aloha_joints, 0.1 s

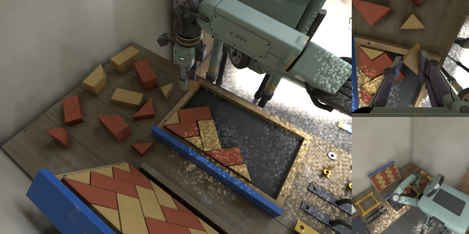R joints -45 114 51 133 46 98 -12, 438 -145 963, 0 -1 -100, -100 -4 0, 34. Torso joints 548. Base. Camera 860 20 1454, -48 -23 -84, -42 91 -1
[-0.792, 1.988, 0.894, 2.319, 0.805, 1.708, -0.208, 0.29, 0.548, 0.000, 0.000, 0.000]

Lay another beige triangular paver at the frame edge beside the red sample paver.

[-0.845, 2.001, 0.905, 2.307, 0.809, 1.701, -0.574, 0.22, 0.547, 0.000, 0.000, 0.000]
